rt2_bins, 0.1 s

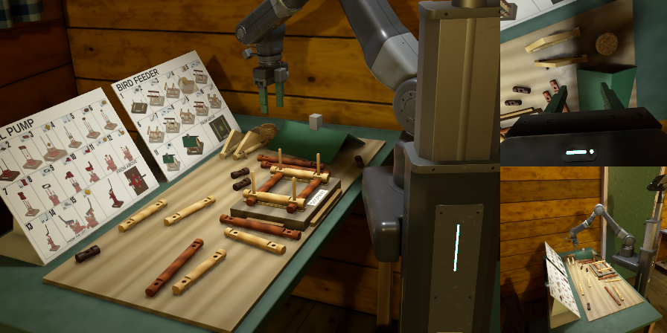R 530 356 141, -1 0 -100, 83 -56 -1, 62. Base. Camera -1163 256 669, 92 10 -39, 8 -100 -6

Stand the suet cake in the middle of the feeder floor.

0 145 132 121 127 127 125 110 128 128 128
